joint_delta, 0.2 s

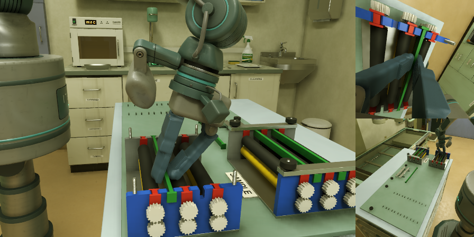R joints 50 61 75 -17 57 -126, 374 -510 87, -32 1 -95, -95 6 32, 5. Torso joints 283. Base. Camera 296 -905 296, 24 93 -28, 97 -25 1

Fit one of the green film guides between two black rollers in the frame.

R500498502500501499515 B500500500
